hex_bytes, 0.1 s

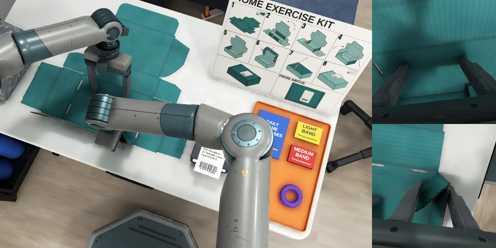R -191 987 229, 1 100 -1, -33 0 -94, 50. L -248 1008 384, -14 91 -40, 94 0 -33, 100. Base. Camera 1767, 0 96 27, 100 0 0

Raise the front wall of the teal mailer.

7CE8237FB7F67F4817CCB800800800800800800380800800800
